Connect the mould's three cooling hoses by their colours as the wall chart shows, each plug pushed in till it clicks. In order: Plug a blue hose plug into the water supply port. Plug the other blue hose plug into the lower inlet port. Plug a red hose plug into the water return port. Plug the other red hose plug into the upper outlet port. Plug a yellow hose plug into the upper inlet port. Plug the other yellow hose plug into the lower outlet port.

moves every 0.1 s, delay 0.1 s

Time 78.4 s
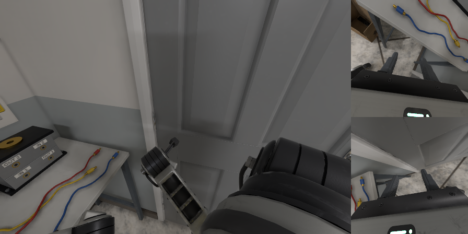C532 R488617339502582557593520468060e534612271 L435617277443581515500481598060e405552236 E453532

B534500501
B542500500
B540500500
B530500500
B513500501
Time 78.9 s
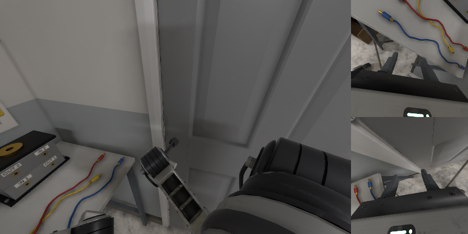C532 R488617339502582557593520468060e533612272 L435617276443581515500481598060e404552237 E453532

B502500509
B499500523
R499500499 L500500499 B502500538
B505500551
L499500499 B506500561
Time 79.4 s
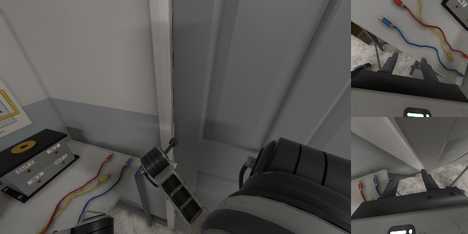C532 R487617339502582557593520468060e532612272 L435617276443581515500481598060e404552234 E453532

B507501567
L500500499500499500500 B507501569
R499500500500499500500 B507500566
L500500500 B506500559
B505500548
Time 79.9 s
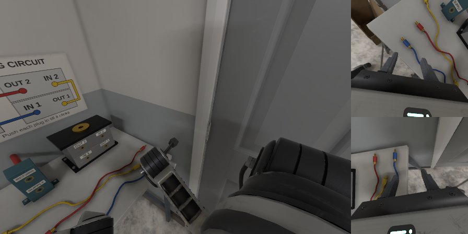C532 R487617339502582557593520469060e533612272 L435617276443581515499481598060e404552234 E453532

B503500535
R501500500 L500500501 B501500520
L501500501
R502500500 L501500501500501500500
hold
